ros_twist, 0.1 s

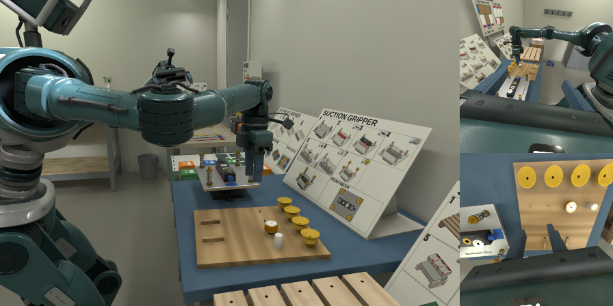R 500 -326 132, -1 1 -100, -13 -99 -1, 43. L 434 125 351, -15 -96 -22, -97 18 -14, 110. Base. Camera 106 -963 386, 44 86 -26, 89 -45 1

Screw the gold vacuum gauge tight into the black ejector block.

right_twist: {linear: {x: -0.016, y: -0.224, z: -0.107}, angular: {x: 0.01, y: 0.00, z: 1.74}}
right_gripper: {position: 0.043}
left_twist: {linear: {x: 0.000, y: 0.000, z: 0.000}, angular: {x: 0.00, y: 0.00, z: 0.00}}
left_gripper: {position: 0.110}
cmd_vel: {linear: {x: 0.000, y: 0.000}, angular: {z: 0.00}}
